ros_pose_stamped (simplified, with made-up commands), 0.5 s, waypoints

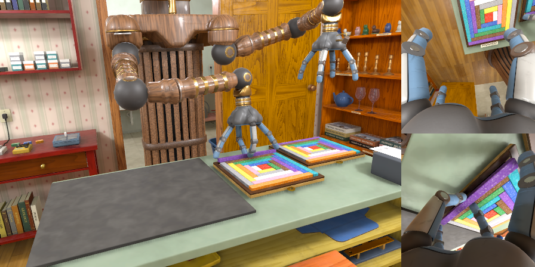R 539 138 41, 21 -2 -98, 98 3 21, 17, tips 0 -19 179, 131 0 169, 0 18 179, -131 0 169. L 465 553 297, 0 0 -100, 57 -82 0, 195, tips 0 110 179, 110 0 179, 0 -110 179, -110 0 179. Camera 1461 -349 418, -91 30 -27, 32 95 -4
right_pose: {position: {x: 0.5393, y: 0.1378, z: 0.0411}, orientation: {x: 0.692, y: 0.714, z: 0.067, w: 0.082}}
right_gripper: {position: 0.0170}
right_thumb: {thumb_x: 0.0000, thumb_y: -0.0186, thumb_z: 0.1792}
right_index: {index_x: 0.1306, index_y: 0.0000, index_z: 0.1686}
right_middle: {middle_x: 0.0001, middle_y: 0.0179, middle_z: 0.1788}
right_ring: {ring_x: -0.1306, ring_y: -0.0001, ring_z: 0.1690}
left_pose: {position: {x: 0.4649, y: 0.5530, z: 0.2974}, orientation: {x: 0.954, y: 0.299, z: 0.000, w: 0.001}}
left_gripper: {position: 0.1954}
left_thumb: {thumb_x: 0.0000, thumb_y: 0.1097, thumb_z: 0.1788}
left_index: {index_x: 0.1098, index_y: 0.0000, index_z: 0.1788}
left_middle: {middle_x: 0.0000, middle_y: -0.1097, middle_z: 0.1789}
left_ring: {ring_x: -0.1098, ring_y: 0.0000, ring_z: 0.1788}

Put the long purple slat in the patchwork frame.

right_pose: {position: {x: 0.5394, y: 0.1378, z: 0.0405}, orientation: {x: 0.692, y: 0.714, z: 0.067, w: 0.082}}
right_gripper: {position: 0.0271}
right_thumb: {thumb_x: 0.0000, thumb_y: -0.0241, thumb_z: 0.1787}
right_index: {index_x: 0.1335, index_y: 0.0000, index_z: 0.1667}
right_middle: {middle_x: 0.0000, middle_y: 0.0244, middle_z: 0.1786}
right_ring: {ring_x: -0.1335, ring_y: -0.0001, ring_z: 0.1671}
